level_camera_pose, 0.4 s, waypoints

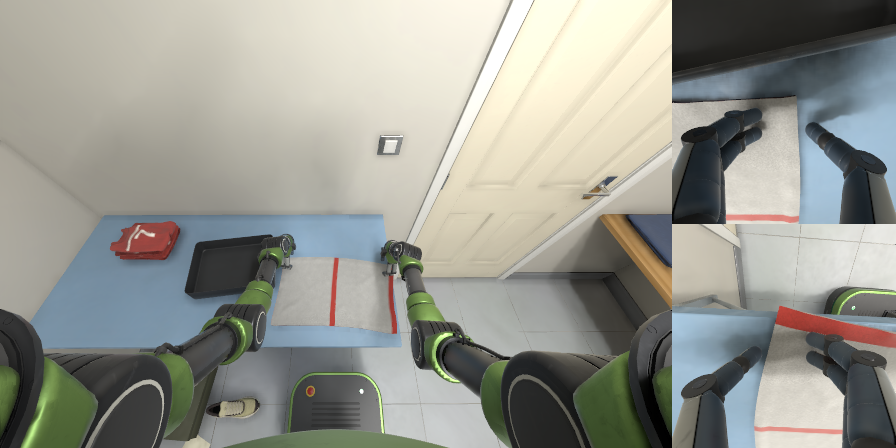R 213 975 481, -10 99 -2, 15 0 -99, 48, tips 0 -33 145, 12 32 147, -12 32 147. L -205 976 514, 0 100 0, 15 0 99, 47, tips 0 33 145, 12 -32 147, -12 -32 147. Base. Head 0 54. Camera 1820, 0 81 59, 100 0 0
R553744370490599498515500401048t500500500i500500500m500500500 L449744379500600500515500599047t500500500i500500500m500500500 B500500500 E500500

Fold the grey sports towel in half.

R553745370490599498515500401048 L449745379500600500515500599047
